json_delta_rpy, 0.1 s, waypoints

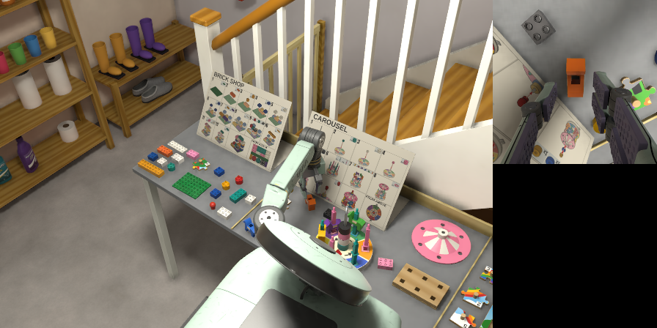R 782 344 85, 0 0 -100, -74 67 0, 41. Base. Camera -407 -286 1448, 59 45 -67, 56 -82 -6

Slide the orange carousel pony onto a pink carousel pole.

{"arm": {"position": {"x": -0.2, "y": 0.0, "z": -18.5}, "rotation": {"roll": 0.0, "pitch": 0.0, "yaw": 0.1}}, "base": {"forward": -0.1, "left": -0.3, "turn_left": 0.0}}
